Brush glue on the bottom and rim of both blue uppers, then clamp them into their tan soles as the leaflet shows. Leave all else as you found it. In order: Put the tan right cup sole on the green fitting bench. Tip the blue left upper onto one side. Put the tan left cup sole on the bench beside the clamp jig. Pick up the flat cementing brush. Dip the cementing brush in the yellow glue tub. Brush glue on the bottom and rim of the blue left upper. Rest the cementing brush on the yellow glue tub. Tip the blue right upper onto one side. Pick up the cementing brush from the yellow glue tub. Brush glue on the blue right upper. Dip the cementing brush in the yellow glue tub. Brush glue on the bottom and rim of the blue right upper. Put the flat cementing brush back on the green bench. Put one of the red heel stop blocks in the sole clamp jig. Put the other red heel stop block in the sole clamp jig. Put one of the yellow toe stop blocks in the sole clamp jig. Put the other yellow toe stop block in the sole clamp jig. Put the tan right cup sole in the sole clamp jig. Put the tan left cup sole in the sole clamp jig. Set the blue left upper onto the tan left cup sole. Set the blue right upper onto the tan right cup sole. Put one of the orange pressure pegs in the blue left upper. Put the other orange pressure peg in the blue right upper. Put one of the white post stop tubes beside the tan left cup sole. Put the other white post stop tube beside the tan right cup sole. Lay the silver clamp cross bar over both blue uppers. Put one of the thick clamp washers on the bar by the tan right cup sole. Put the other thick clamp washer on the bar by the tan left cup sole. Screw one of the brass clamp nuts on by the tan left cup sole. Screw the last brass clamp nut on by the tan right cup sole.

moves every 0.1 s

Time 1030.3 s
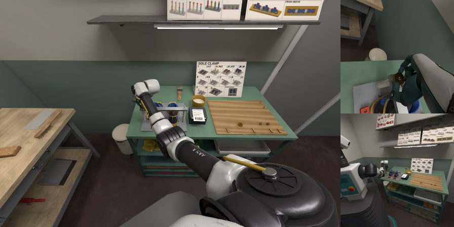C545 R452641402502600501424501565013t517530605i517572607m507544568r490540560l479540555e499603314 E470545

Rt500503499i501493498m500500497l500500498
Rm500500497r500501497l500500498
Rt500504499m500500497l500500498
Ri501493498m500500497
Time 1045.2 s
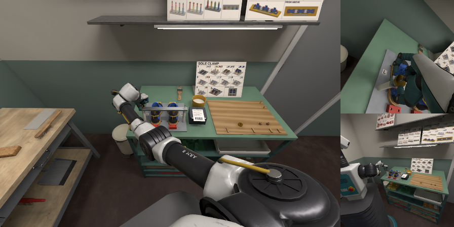C545 R449641404500600501518499598010t504529606i531563608m507545569r490542562l478541556e486597310 E470545

Rt506512497i494491497
Rt507509498i496495498
Ri498499499
Rt507506497i497499499
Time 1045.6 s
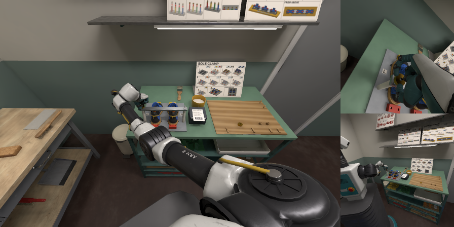C545 R449640404500600501518499598005t507532607i526558606m507545569r490542562l478541556e485597310 E470545

Rt508506497i496499499
Rt508505496i495499499
Rt507504496i495499499
Rt505504497i496500500
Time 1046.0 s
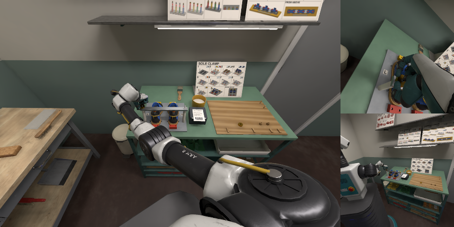C545 R449641404500600501518499598002t516534606i521558605m507545569r490542562l478541556e486597310 E470545

Rt504503497
hold
Rt501491502i498510502
Rt500489503i498513503
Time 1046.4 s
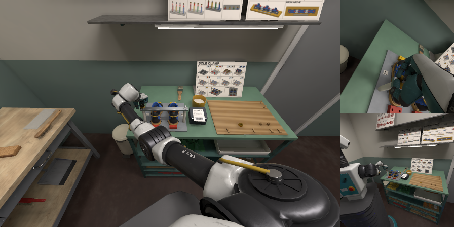C545 R449641404500600501518499598002t520536603i519559606m507545569r490542562l478541556e486597309 E470545

R505499498t498491502i498511502
Rt493496501i504505501
Rt488500500i510499500
Rt485502500i513496500
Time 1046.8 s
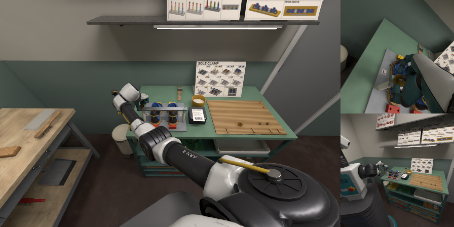C545 R450641404500600501518499598016t513527606i522570608m507545569r490542562l478541556e485597309 E470545

Rt489504500i509494500
Rt496507500i503493499
Rt503510499i497491498
Rt507511498i495491497
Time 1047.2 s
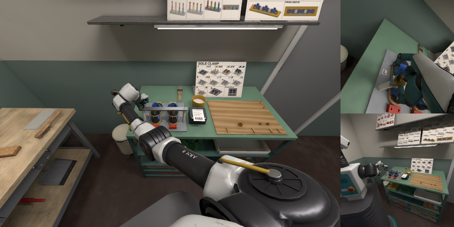C545 R449641404500600501518499598008t504530606i530561607m507545569r490542562l478541556e486597310 E470545

Rt508509498
Ri497498499
Rt507507497i497499499
Rt507506497i496499499
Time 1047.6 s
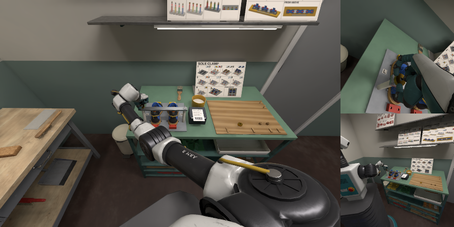C545 R449641404500600501518499598004t508532607i526558607m507545569r490542562l478541556e485597310 E470545

Rt508505496i496499498
Rt508505495i495499498
Rt505504496i495500499
Rt504503497i496500500
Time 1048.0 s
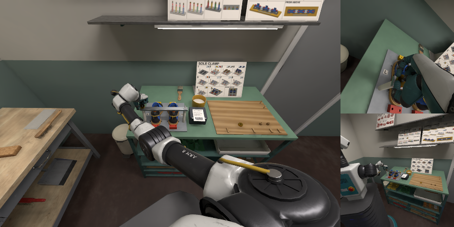C545 R449641404500600501518499598001t517536604i521559605m507545569r490542562l478541556e486597309 E470545

Rt504501499
Rt501492503i498508503
Rt500490503i498511503
Rt499491502i498511502
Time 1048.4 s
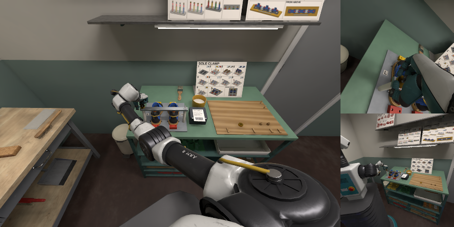C545 R449641404500600501518499598009t520531605i518564607m507545569r490542562l478541556e486597309 E470545

Rt496496501i502507501
Rt490499500i508502500
Rt486502500i513497500
Rt487503500i512495500
